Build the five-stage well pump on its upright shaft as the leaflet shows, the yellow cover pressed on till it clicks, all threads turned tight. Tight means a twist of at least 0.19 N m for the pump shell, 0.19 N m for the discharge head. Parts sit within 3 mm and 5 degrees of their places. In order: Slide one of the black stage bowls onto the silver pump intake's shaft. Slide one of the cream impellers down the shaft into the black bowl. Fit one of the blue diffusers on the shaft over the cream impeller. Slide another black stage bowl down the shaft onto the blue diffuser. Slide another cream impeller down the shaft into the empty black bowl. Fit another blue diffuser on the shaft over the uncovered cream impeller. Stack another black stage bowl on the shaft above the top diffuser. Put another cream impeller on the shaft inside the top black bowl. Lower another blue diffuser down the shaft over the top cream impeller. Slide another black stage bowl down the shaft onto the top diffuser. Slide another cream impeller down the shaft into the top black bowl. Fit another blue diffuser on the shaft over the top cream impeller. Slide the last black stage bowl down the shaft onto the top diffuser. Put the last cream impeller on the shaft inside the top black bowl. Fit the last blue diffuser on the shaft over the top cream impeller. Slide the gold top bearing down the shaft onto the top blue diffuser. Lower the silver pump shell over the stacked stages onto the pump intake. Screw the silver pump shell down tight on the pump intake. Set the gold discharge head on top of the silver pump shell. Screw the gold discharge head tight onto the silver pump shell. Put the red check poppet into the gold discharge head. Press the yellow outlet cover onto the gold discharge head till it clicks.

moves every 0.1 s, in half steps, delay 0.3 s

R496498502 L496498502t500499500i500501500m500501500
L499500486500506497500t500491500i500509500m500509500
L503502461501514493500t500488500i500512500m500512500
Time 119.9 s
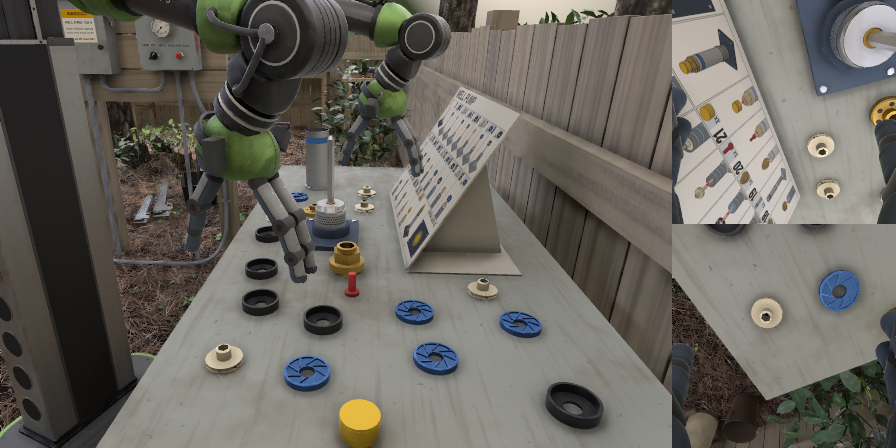C522 R474556368500600500591500458126t500425646i512574647m488574647e416470395 L521557468500600500409500542126t500575645i512426647m488426647e462470495

L500502433503524487500t500489500i500511500m500511500
L491502416505532484500t500489500i500511500m500511500
L476500409505538484500t500489500i500511500m500511500
L462500410505540484500t500489500i500511500m500511500
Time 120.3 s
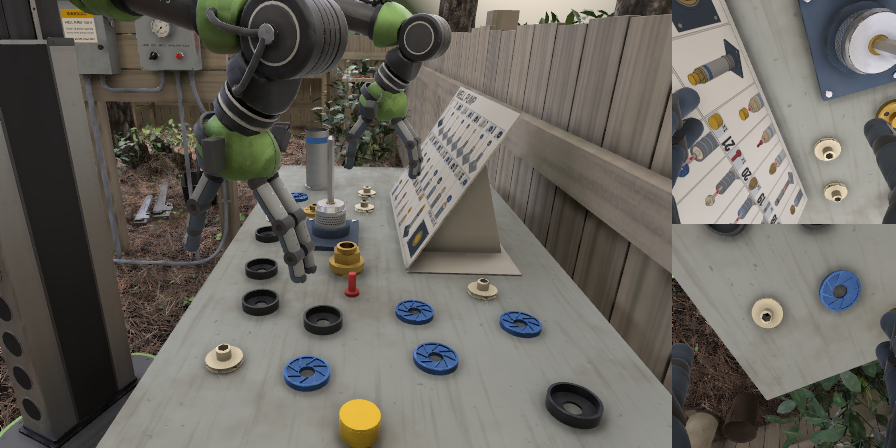C522 R474556368500600500591500458126t500425646i512574647m488574647e416470395 L521557464502600500411502546112t500565646i512436647m488436647e463469493

R496496502 L443504418507542485500t500499500i500500499m500500499
L426512430507542485500t500487500i500510500m500510500
L409522450509542486500t500497500i500504500m500504500
L395532471509542486500t500497499i500504500m500504500
